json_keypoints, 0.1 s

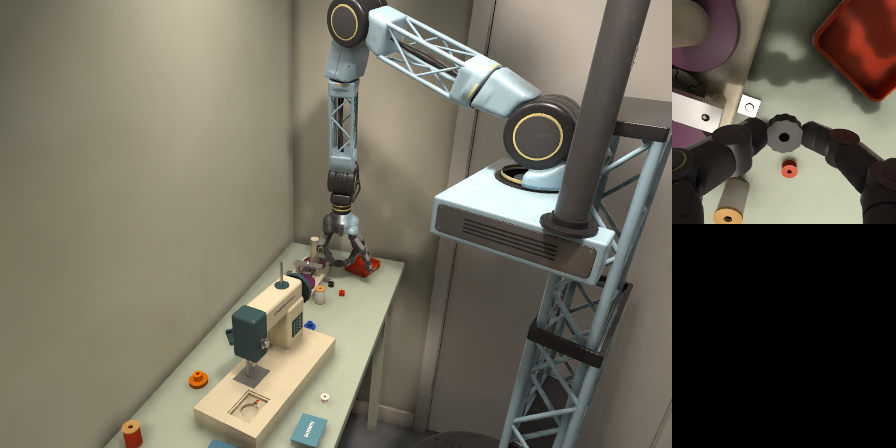R 611 -52 75, 1 0 -100, -78 -63 -1, 21, tips 0 -23 174, 30 96 176, 0 21 177, -30 97 176. Camera -188 999 817, 56 -72 -42, -78 -63 3
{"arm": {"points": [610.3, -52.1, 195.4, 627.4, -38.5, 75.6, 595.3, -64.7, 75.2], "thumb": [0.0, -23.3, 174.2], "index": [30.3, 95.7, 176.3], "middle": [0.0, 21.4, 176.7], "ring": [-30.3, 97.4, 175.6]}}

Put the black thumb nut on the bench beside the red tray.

{"arm": {"points": [586.5, -66.2, 183.6, 599.1, -59.1, 63.7, 575.8, -72.5, 63.5], "thumb": [0.0, 10.1, 157.4], "index": [30.3, 96.1, 175.7], "middle": [0.0, -28.8, 145.5], "ring": [-30.3, 97.7, 175.4]}}
